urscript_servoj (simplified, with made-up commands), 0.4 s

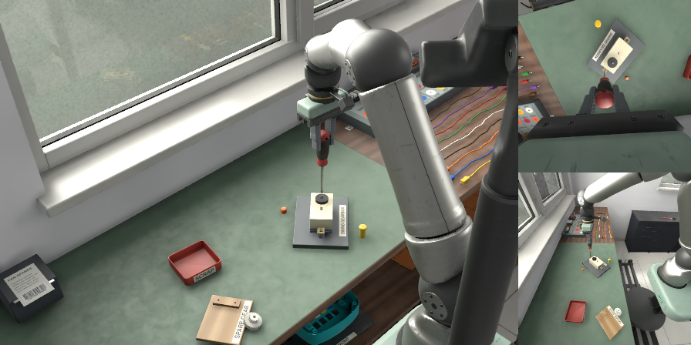R joints 3 28 -25 95 13 61 154, 528 -200 201, -1 0 -100, 11 99 0, 28. Torso joints 403. Base. Camera -283 645 1026, 62 -49 -61, -66 -75 -6
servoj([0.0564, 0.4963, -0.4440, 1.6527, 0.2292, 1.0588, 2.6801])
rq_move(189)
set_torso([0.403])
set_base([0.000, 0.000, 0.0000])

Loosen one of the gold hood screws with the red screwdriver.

servoj([0.0553, 0.5080, -0.4420, 1.6578, 0.2322, 1.0553, 2.6804])
rq_move(211)
